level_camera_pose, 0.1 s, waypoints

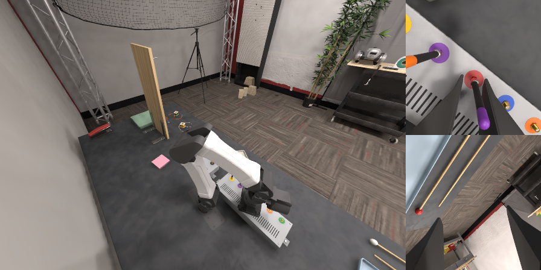R 600 479 -34, 59 67 45, -15 -46 87, 75. L 207 595 318, 10 95 30, 94 1 -35, 24. Camera 656, 0 64 77, 100 0 0
R650620242559567545485454587075 L552649330510595530594501465024

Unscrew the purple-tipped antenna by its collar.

R650620241559567545485454587075 L552648330516595528586500449023
